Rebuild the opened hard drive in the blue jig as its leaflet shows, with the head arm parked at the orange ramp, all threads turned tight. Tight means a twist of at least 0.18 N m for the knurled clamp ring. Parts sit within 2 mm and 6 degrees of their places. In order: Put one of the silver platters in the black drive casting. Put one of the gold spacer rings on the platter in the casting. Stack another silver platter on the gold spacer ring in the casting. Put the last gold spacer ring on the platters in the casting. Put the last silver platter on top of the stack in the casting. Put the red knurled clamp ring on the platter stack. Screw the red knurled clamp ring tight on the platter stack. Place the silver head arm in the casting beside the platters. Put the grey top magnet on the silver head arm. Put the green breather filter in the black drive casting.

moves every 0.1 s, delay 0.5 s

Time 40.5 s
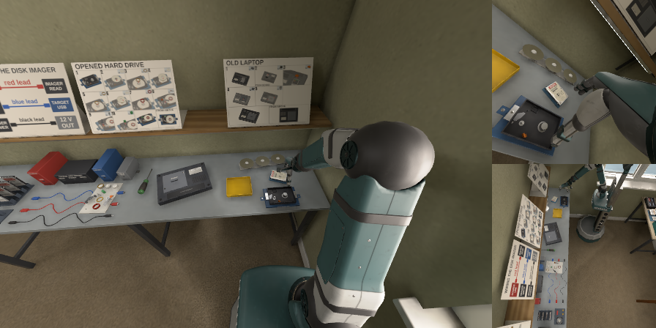C546 R551656382500600500507500600096t515488623i521606624m504606625e547540292 E504546

hold
Rt500499499i500502499
Rt500492497i500509496m500505498
Rt499485492i500517490m500513492
Rt501480487i500521485m500518487
Rt501484487i500514489m500517487
Rt499491492i500510490m500512491
Rt499496495m500506495
Ri500503497
Rt500501500i500499501m500499501
R500503505t500508508i500486511m500488510
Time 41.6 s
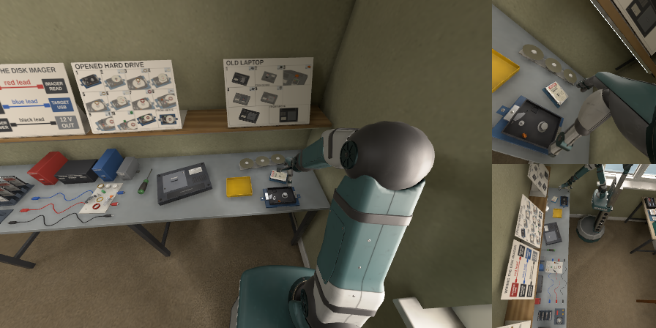C546 R551656382500600500507500600096t516470613i521623615m504621615e547540292 E504546

R501507512t500512510
R501513524t500511508i500485510m500487509
R501519535501499500500t500508505i500492505m500494504
R501524543i500495503m500495503
R502526545t500504502m500495503
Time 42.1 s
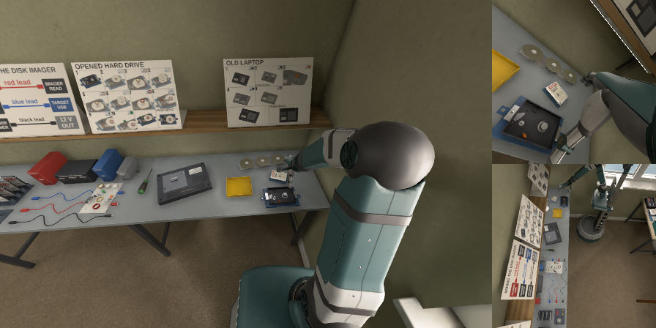C546 R551656382500600500507500600096t515465607i521629609m504629610e547541293 E504546

R502526546501499500500t500504502m500496502
R502526545502499499500t500502501i500497501
R502525546t500505500i500492502m500495501
R502525546t500501500i501500500m500500501
R502524545502500500500t500500501i500503499m500501500
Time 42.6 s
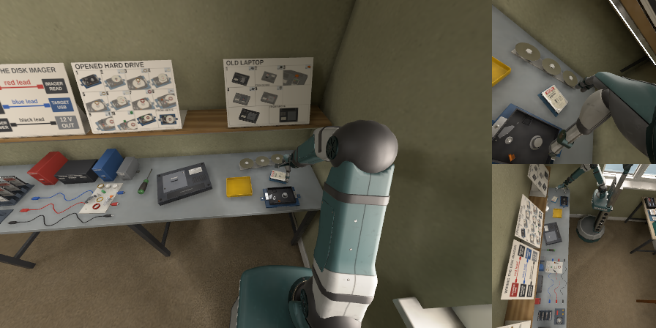C546 R551665399500600500507500600096t515479619i521611621m504614621e548552310 E504546

R502523544
R502519542
R502515540
R502512538
R502511537
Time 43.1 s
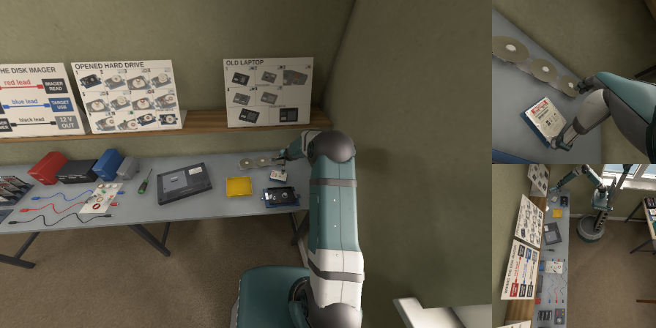C546 R552679423501600501505499600096t515484620i521608623m504610623e549572328 E504546

R502509531
R501506522
R501503512
R501501505501499499500
hold
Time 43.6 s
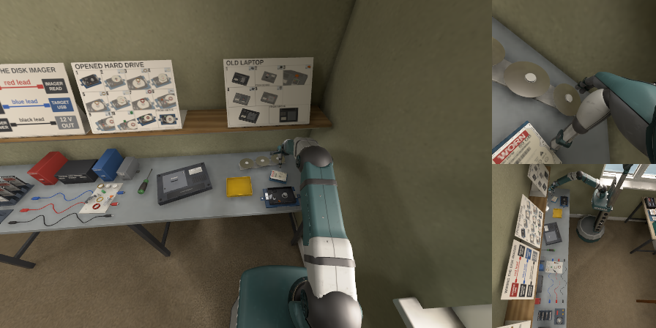C546 R553688444501600502505498600096t515483621i521610622m504611623e550595338 E504546

hold
R500499498
R499497493
R498494485
R497489474
